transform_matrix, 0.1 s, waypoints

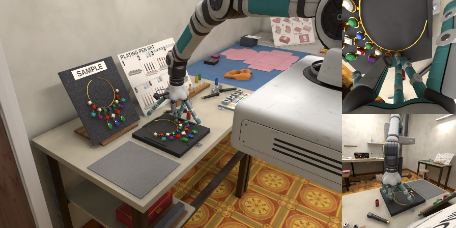R 671 -287 787, 0 0 -100, 37 -93 0, 0, tips 0 -3 146, 109 -36 132, 6 7 151, -7 7 149, -107 -35 134. Base. Camera -2 551 1371, 57 -68 -47, -77 -64 0
matrix: 0.927 0.375 0.004 0.671 0.375 -0.927 0.002 -0.287 0.005 -0.001 -1.000 0.787; gripper: 0.000; thumb: 0.000 -0.003 0.146; index: 0.109 -0.036 0.132; middle: 0.006 0.007 0.151; ring: -0.007 0.007 0.149; little: -0.107 -0.035 0.134
base: 0.000 0.000 0.000

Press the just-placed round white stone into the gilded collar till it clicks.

matrix: 0.930 0.366 0.003 0.670 0.366 -0.930 0.001 -0.287 0.004 0.000 -1.000 0.784; thumb: 0.000 -0.002 0.145; index: 0.104 -0.034 0.136; middle: 0.000 0.001 0.147; ring: -0.003 0.003 0.146; little: -0.108 -0.035 0.133
base: 0.000 -0.001 0.000
